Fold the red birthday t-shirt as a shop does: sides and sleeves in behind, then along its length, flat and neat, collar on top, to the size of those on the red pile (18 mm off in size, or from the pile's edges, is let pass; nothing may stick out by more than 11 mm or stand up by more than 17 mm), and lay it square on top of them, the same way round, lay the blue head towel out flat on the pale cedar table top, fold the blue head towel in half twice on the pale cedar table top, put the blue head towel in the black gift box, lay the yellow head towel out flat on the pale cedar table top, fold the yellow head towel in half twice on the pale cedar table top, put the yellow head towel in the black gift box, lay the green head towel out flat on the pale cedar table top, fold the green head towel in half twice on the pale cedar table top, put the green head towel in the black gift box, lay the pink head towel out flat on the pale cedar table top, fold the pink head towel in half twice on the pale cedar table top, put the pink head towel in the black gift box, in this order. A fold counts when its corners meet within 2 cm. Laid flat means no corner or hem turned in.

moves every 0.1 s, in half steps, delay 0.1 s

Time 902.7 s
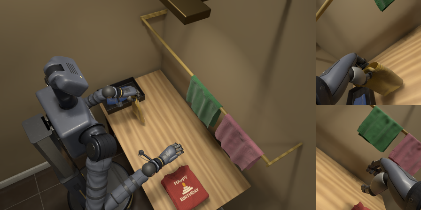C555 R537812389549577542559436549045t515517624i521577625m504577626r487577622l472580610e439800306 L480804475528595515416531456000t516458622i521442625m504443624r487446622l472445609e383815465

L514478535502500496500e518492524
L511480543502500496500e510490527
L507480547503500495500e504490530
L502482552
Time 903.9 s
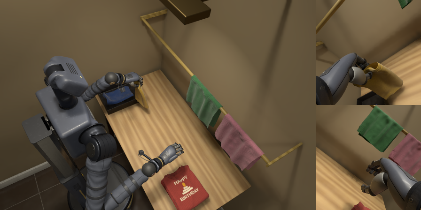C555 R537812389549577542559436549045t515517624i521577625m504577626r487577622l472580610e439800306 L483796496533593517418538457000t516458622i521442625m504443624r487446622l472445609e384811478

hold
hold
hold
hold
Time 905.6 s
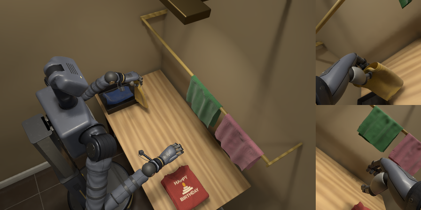C555 R537812389549577542559436549045t515517624i521577625m504577626r487577622l472580610e439800306 L483796499534593517417538458000t516458622i521442625m504443624r487446622l472445609e382809480

L490500540500508500500
L492498540500508500500
L492500540500508500500
L490500541500508500500
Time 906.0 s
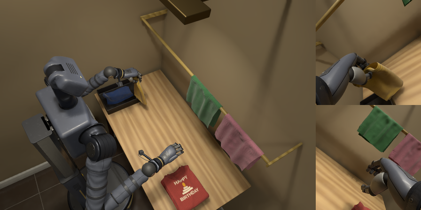C555 R537812389549577542559436549045t515517624i521577625m504577626r487577622l472580610e439800306 L481796507534593515415537463000t516458622i521442625m504443624r487446622l472445609e378806487

L489500539500508500500
L489500539500508500500
L490500540500508500500
L490500541500506500500
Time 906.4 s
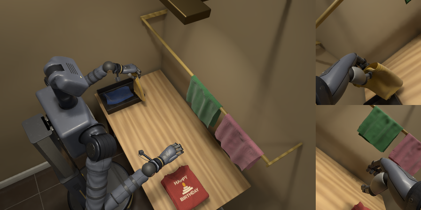C555 R537812389549577542559436549045t515517624i521577625m504577626r487577622l472580610e439800306 L479796516535593513413537469000t516458622i521442625m504443624r487446622l472445609e373802492

L488500541500506500500
L487502542500508500500
L486504544500506500500
L485508546500506500500
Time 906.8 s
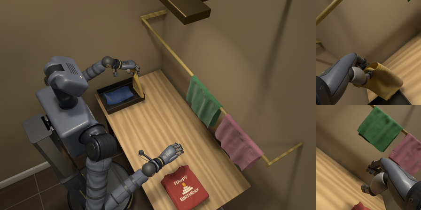C555 R537812389549577542559436549045t515517624i521577625m504577626r487577622l472580610e439800306 L476796524536593511411537473000t516458622i521442625m504443624r487446622l472445609e370799496

L483510545500506500500
L485510542500506500500
L488512536500506500500
L493516525
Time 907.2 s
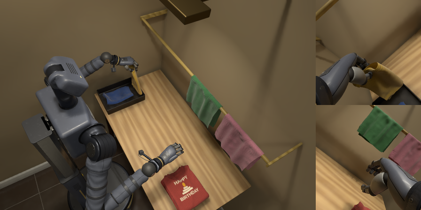C555 R537812389549577542559436549045t515517624i521577625m504577626r487577622l472580610e439800306 L473798533536593509410537477000t516458622i521442625m504443624r487446622l472445609e366795500

L495520515500504500500
L498528508
L499532506
L501536503
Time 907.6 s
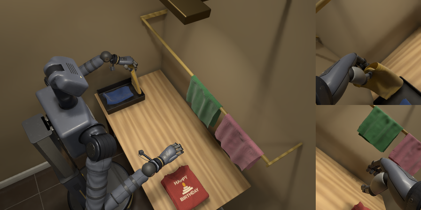C555 R537812389549577542559436549045t515517624i521577625m504577626r487577622l472580610e439800306 L472803537536593508409537479000t516458622i521442625m504443624r487446622l472445609e364794500

L501534503
L500528500
L500520500
hold
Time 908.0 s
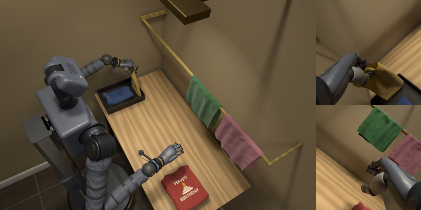C555 R537812389549577542559436549045t515517624i521577625m504577626r487577622l472580610e439800306 L472810538536593508409537479000t516458622i521442625m504443624r487446622l472445609e364796498

L500502500
hold
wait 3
L500504500
L500510500
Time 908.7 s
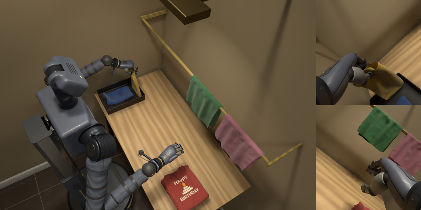C555 R537812389549577542559436549045t515517624i521577625m504577626r487577622l472580610e439800306 L472811538536593508409537479000t516458622i521442625m504443624r487446622l472445609e364796497

L500518500501498498500
L498522499501496498500e501514483
L493524497502494501500
L489524495502492501500
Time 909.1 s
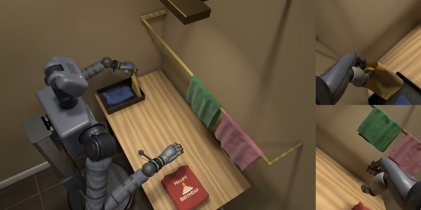C555 R537812389549577542559436549045t515517624i521577625m504577626r487577622l472580610e439800306 L472816538536593509410537477000t516458622i521442625m504443624r487446622l472445609e363798494

L485520491500492500500
L479518488500492500500
L475514486500492500500
L474514484500490500500
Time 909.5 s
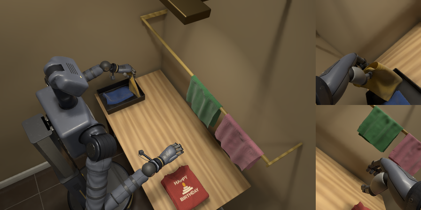C555 R537812389549577542559436549045t515517624i521577625m504577626r487577622l472580610e439800306 L467820535536593512412538472000t516458622i521442625m504443624r487446622l472445609e359801489

L476514485500492500500
L476516485500494500500
L477518487500494500500
L479520488
